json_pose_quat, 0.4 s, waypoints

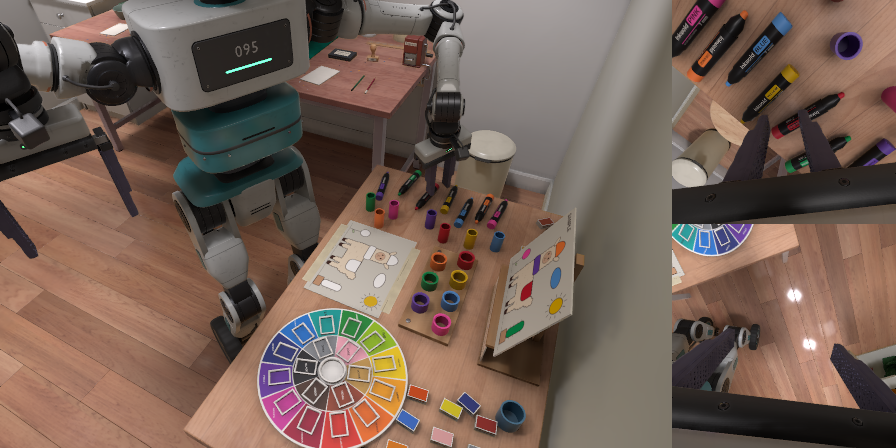R 336 -381 337, 0 0 -100, 0 -100 0, 128. L 357 381 47, -8 18 -98, -19 -97 -16, 38. Base. Camera 912 -332 759, -59 41 -70, 59 81 -2
{"right": {"position": [0.336, -0.381, 0.337], "rotation": [0.000, -1.000, 0.000, 0.000], "gripper": 0.128}, "left": {"position": [0.357, 0.381, 0.047], "rotation": [0.087, -0.991, 0.091, 0.050], "gripper": 0.038}, "base": [0.000, 0.000, 0.000]}

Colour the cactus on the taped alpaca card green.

{"left": {"position": [0.328, 0.384, 0.057], "rotation": [-0.014, -0.972, -0.237, 0.002]}, "base": [-0.001, 0.000, 0.000]}
